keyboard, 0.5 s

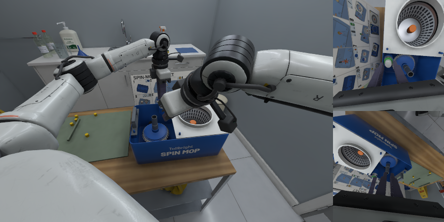R 7 274 300, -31 82 49, -85 0 -53, 12. L -25 350 509, 0 100 1, 34 0 -94, 35. Base. Head 34 40. Camera 567, 0 65 76, 100 0 0

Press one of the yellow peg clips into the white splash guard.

L> a2 r18 s1
